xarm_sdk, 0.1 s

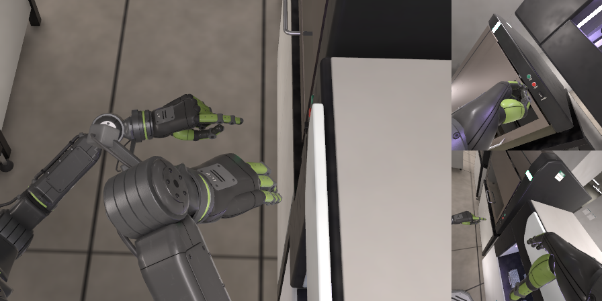R 362 -4 1463, 0 0 -100, 100 0 0, 96, tips 15 -12 123, 21 106 124, 4 106 125, -13 107 122, -28 104 102. L 607 274 1064, 64 -47 -60, -51 32 -80, 0, tips 33 -78 95, 29 -110 122, 5 -40 64, -10 -37 59, -22 -37 55. Camera 114 -290 2241, 35 38 -86, 73 -68 -1
right.set_servo_cartesian([361.7, -3.6, 1463.0, -179.9, 0.1, 90.0])
right.set_gripper_position(850)
right.move_thumb(14.9, -12.0, 123.1)
right.move_index(21.1, 105.6, 124.2)
right.move_middle(3.9, 106.3, 125.3)
right.move_ring(-12.6, 106.7, 121.6)
right.move_little(-28.2, 104.3, 102.2)
left.set_servo_cartesian([606.9, 274.0, 1064.2, -127.2, -2.3, -124.8])
left.set_gripper_position(0)
left.move_thumb(33.0, -77.9, 94.7)
left.move_index(29.0, -110.0, 121.6)
left.move_middle(5.4, -40.2, 64.1)
left.move_ring(-9.8, -37.2, 58.9)
left.move_little(-22.1, -37.3, 54.5)

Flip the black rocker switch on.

right.set_servo_cartesian([361.8, -3.6, 1463.0, -180.0, 0.0, 90.0])
left.set_servo_cartesian([650.8, 253.0, 1038.0, -123.0, -1.0, -126.8])
left.move_thumb(33.0, -78.6, 94.6)
left.move_middle(5.4, -40.4, 64.2)
left.move_ring(-9.9, -37.3, 58.8)
left.move_little(-21.7, -37.5, 54.9)
